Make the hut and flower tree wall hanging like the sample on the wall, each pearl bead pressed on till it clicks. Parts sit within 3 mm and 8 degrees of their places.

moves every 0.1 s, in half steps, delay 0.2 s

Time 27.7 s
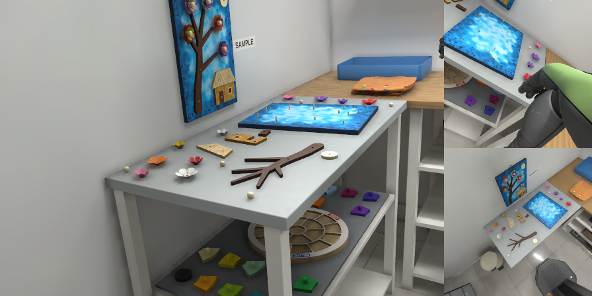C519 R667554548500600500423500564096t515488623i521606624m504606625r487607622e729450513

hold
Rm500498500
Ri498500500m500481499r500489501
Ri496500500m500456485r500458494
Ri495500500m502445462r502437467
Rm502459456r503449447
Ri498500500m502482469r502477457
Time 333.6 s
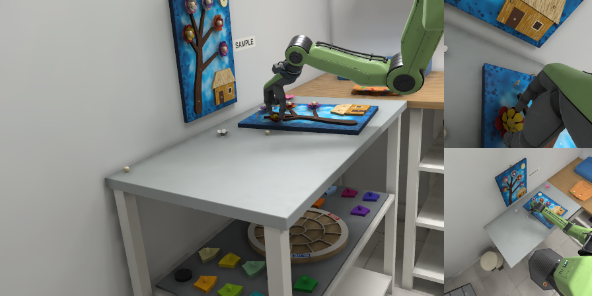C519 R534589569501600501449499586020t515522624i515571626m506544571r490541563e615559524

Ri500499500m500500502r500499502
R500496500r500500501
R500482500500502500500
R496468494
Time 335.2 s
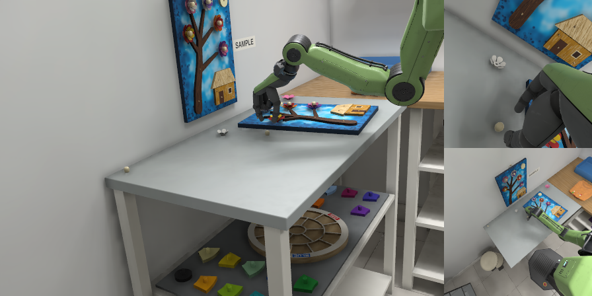C519 R525587550500600500428500570018t515523624i515568625m506543574r490540566e610563513

R493534489500494500500t500499500i499500500m500500501r500500501
R494536494500496500500t500501500m500500501r500500501
R498530499500498500500
R500522500500498500500t500501500i500501500
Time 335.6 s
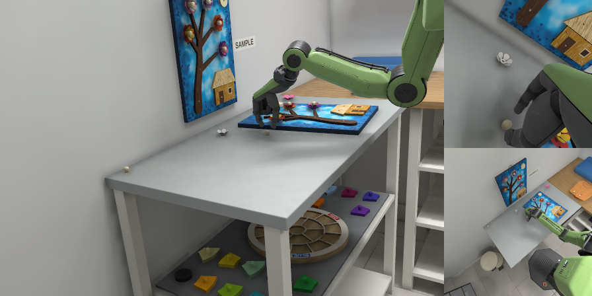C519 R525592548500600500426500568015t515525624i515567625m506543573r490540565e610564511

R501516498
hold
R500502500
Ri500499500
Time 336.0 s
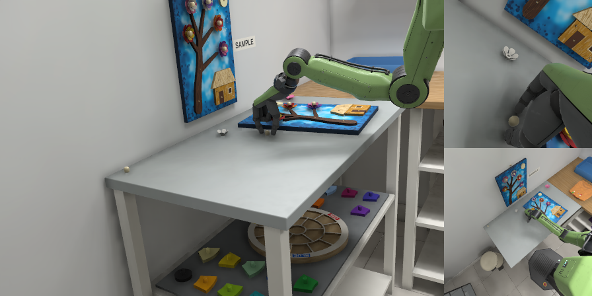C519 R525596548500600500426500567015t515526624i515568625m506543574r490540566e611564510

Rt500504500i500495500
hold
Rt500504500i500495500
Rt500504500i501494500
Ri501494500
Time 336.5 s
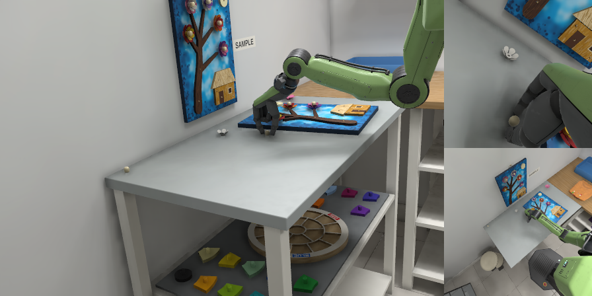C519 R525596548500600500426500567010t515529624i515564626m506543574r490540566e611564510

Rt500503500i501494500
Rt499503500i500494500
Rt499504500i500494500
Rt500502499i500496498
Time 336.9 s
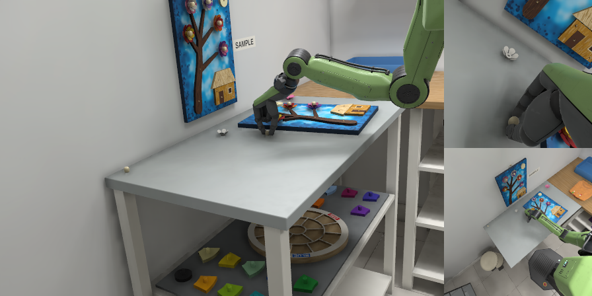C519 R525596548500600500426500567004t515532624i516559626m506543574r490540566e611564510

R500502500t501503499m500500498r500500498
Rt501502499m500500497r500500497
Rt501503499
hold
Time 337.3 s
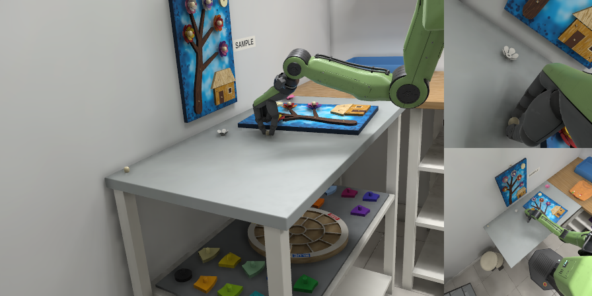C519 R525596548500600500426500567003t515532624i516557625m506543573r490540565e611564510

hold
R498490499
R500476500500502500500
R506458513500510500500
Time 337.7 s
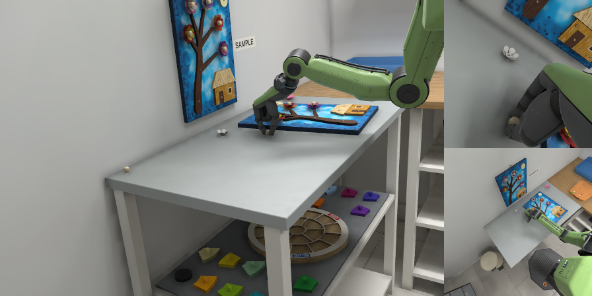C519 R525596548500600500426500567003t515532624i516557625m506543571r490540563e611564510

R513448528500518500500
R521456541498524499500
R529472550499528497500
R529482555501530498500
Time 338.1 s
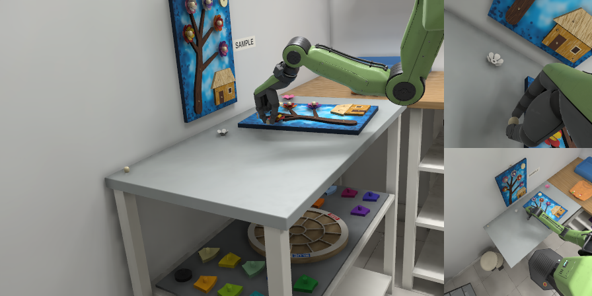C519 R526588551500600499430500572003t515532624i516557625m506543571r490540563e610563513

R531486556500530500500
R531488556502530501500
R530488553502528501500
R520492534502516501500
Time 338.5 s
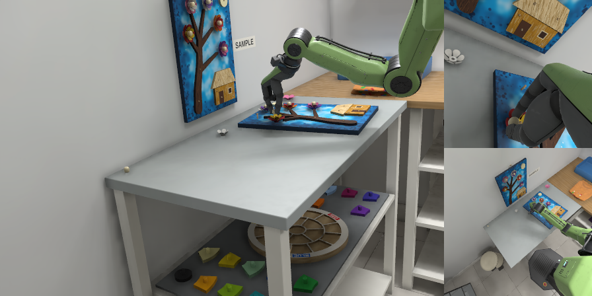C519 R533583563500600499449501586003t515532624i516557625m506543571r490540563e612560522

hold
hold
R500500500500500500500
R500502500
